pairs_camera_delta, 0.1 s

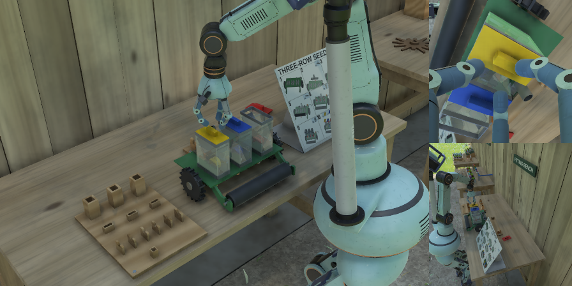R 2 -64 1580, 2 83 56, -64 -42 64, 37, tips 0 -27 147, 23 13 146, -22 13 146. Base. Camera 1054, -4 -84 -55

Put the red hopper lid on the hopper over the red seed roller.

position x=+15 y=-32 z=+32 rotation rx=-0.4 ry=-0.6 rz=-0.9 grip=+3 thumb thumb_x=+0 thumb_y=-1 thumb_z=+1 index index_x=+1 index_y=+1 index_z=+1 middle middle_x=-1 middle_y=+1 middle_z=+0
